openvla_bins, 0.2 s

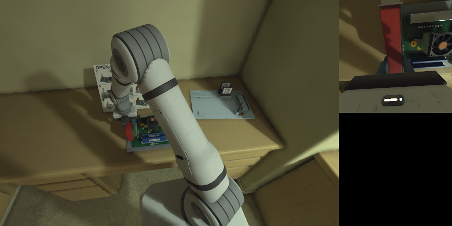R -217 65 821, 0 64 77, 99 -10 8, 37. Camera 778, 0 -64 -77

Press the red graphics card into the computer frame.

128 131 131 128 128 128 1
